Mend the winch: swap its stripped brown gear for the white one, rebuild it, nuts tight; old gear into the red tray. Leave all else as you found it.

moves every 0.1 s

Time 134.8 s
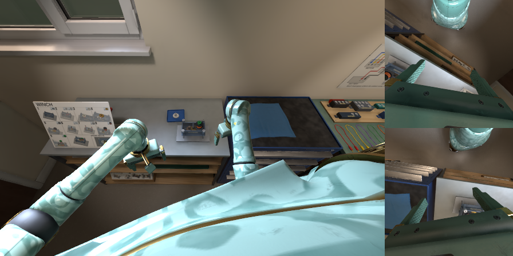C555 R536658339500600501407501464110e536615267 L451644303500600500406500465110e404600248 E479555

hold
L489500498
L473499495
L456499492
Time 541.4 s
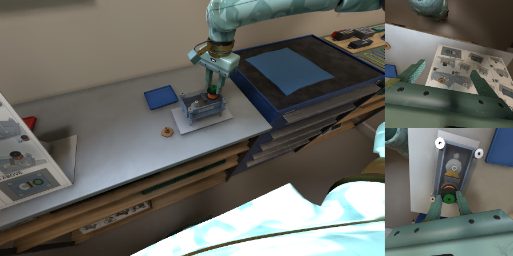C555 R511587347500600500419500559034e575514319 L387549270500600499406500465110e362515206 E479555

R501499500500439500500
R501500500500440500500e504513502
R500500500500440500500
R500500500500440500500
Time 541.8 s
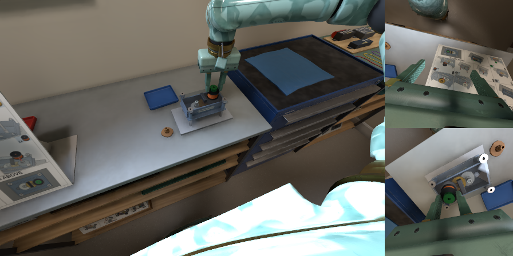C555 R511587347500600500401500485034e577520321 L387549271500600499406500465110e362515206 E479555

R500500500500440500500
R501500500500440500500
R501499499501440500500
R500499499501440500500
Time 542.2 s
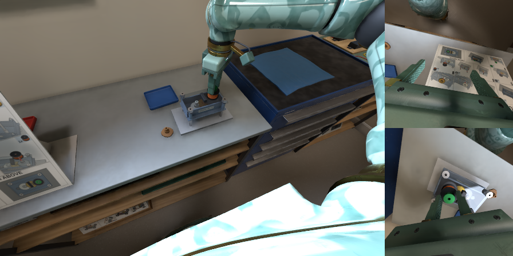C555 R511586347500600500460500409034e578527321 L387549271500600499406500465110e362515206 E479555

R500500499500440500500
R500500500500440499500
R500500500500440500500
R500500499500440500500
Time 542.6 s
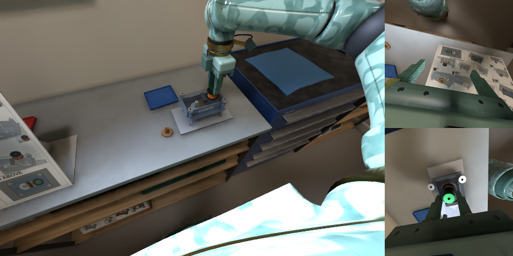C555 R511586348500600500546500411034e579533322 L387549271500600499406500465110e362516206 E479555

R501500499500440500500
R500500500501440500500
R500500500501441500500
R500500499500441500500
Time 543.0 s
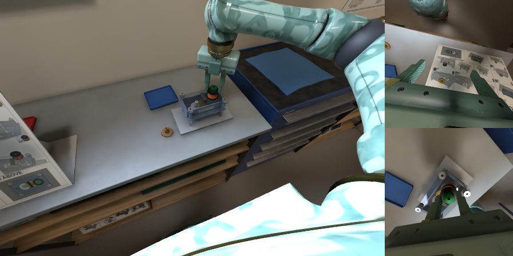C555 R511586348500600500598500480034e578539323 L387549271500600499406500465110e362516206 E479555

R500499499500444500500
R500500500500464500500
hold
hold
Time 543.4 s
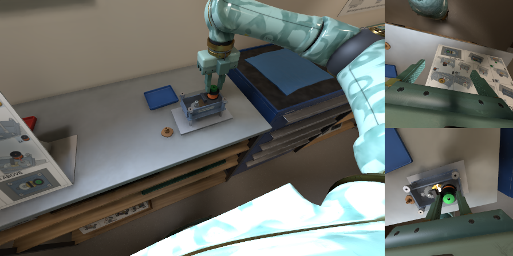C555 R511586348500600500594500533034e578543323 L387549271500600499406500465110e362516206 E479555

R500499499
R500499499500504500483
R500499499500524500500
R500500500500547500500
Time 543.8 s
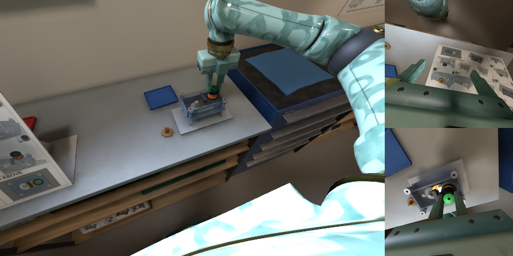C555 R511586348500600500596500527025e578541323 L387549271500600499406500465110e362516206 E479555

R500499500500558500500
R500499500500560500500
R500499499500561500500
R501499499500561500490
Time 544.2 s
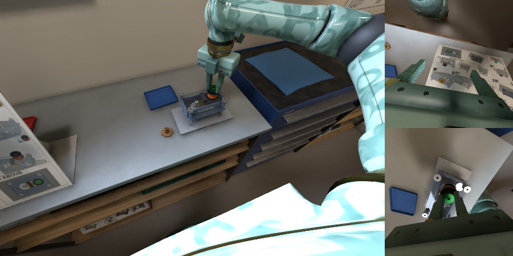C555 R511586348500600500584500446025e578535322 L387549271500600499406500465110e362516206 E479555

R500499499500560500500
R500499499500560500500
R500499499500560500500
R500499499500560500500
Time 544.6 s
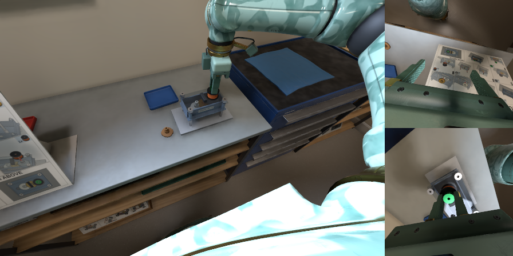C555 R511587347500600500510500400025e578530322 L387549271500600499406500465110e362516206 E479555

R501499499500560500500
R501499499500560500500e497482498
R500499499500560500500
R500499499500560500500
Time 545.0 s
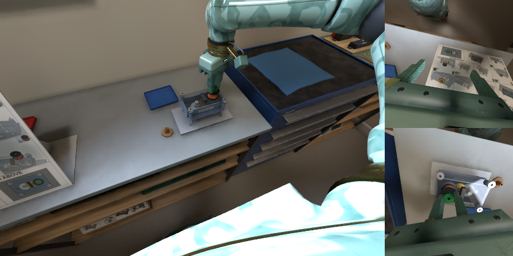C555 R511587347500600500422500438025e578523321 L387549271500600499406500465110e362515206 E479555

R500499499500560500500
R500499499500495500500
R500499500
hold
